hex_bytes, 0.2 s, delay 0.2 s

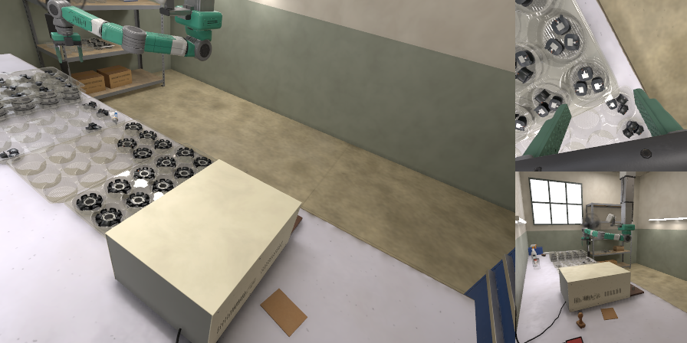R -848 544 1465, -1 100 0, 76 1 65, 80. Base. Camera 760, 10 59 80, 99 -17 0

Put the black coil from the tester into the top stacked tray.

800800800800800800460800800800
